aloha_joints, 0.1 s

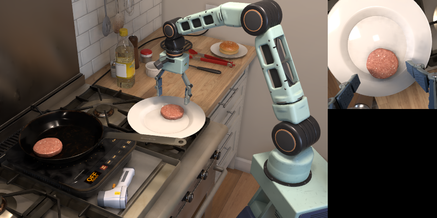R joints 68 25 7 92 -3 63 -103, 268 -453 1047, 1 0 -100, 68 -74 0, 109. Torso joints 368. Camera 704 828 1878, -25 -80 -55, -96 29 1
[1.178, 0.439, 0.116, 1.603, -0.048, 1.101, -1.796, 0.79, 0.368]

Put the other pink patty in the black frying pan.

[1.179, 0.466, 0.119, 1.635, -0.054, 1.043, -1.818, 0.79, 0.368]
